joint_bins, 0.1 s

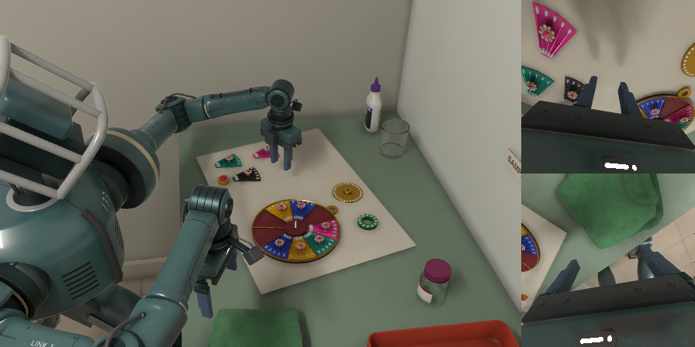R joints 103 8 -83 100 -75 97 -86, 349 45 153, 0 0 -100, 0 -100 0, 110. L joints -37 74 54 99 80 -107 58, 302 572 59, 0 -1 -100, 89 -46 1, 39. Torso joints 150. Base. Camera 672 -567 963, -28 73 -62, 94 33 -3

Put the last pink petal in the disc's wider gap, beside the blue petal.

128 128 128 128 128 128 128 255 114 125 145 120 126 128 114 90 128 128 128 128
